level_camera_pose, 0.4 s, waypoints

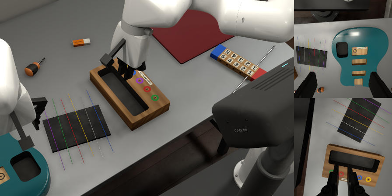R 8 947 803, -12 98 -14, -75 1 66, 16. L -242 876 540, 0 100 0, -84 0 -54, 89. Camera 1164, 6 80 60, 100 -7 0
R502737451488598486425501566016 L439719385500600500416500446089

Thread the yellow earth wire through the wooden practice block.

R488745451471596496488500599016
